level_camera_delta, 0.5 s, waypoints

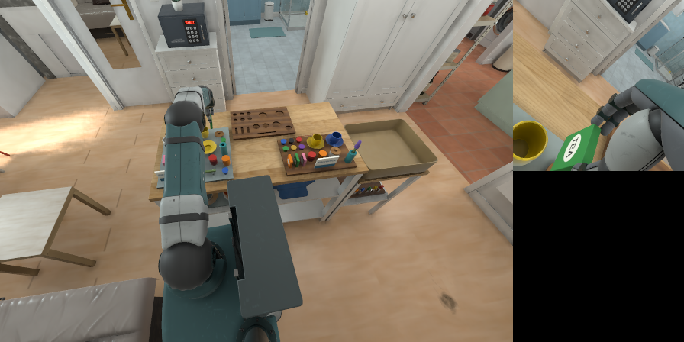R -252 690 832, 0 100 1, -11 -1 99, 48, tips 15 15 124, 21 78 126, 4 77 125. Base. Head -100 56. Camera 1641, 0 82 57, 100 0 0

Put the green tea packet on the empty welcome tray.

R514486503500501499496t500502500i500497500m500500500 B500500500
